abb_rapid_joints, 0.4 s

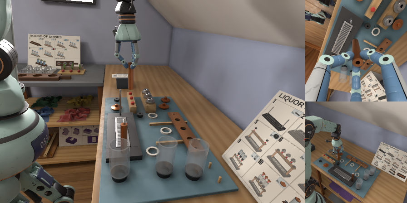R joints -13 2 112 -5 56 16, 398 81 281, 8 -3 -100, 100 0 8, 15, tips 0 -14 146, 15 9 146, -13 7 146. Torso joints 284. Base. Camera 328 -634 449, 21 89 -41, 98 -20 7
MoveAbsJ [-13.4,1.7,111.8,-5.3,55.5,16.2], vmax, fine, tool0;
g_MoveTo 14.5;
Set_thumb [0.0,-13.5,145.9];
Set_index [15.0,8.7,146.3];
Set_middle [-13.0,7.3,145.9];
Set_torso [284.3];
Set_base [0.0,0.0,0.0];

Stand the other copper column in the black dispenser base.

MoveAbsJ [-20.8,-1.0,116.7,-6.3,54.4,24.2], vmax, fine, tool0;
g_MoveTo 0.0;
Set_thumb [0.0,0.4,138.3];
Set_index [-4.9,-3.1,133.9];
Set_middle [6.4,-1.8,134.0];
Set_base [-0.1,0.0,0.0];
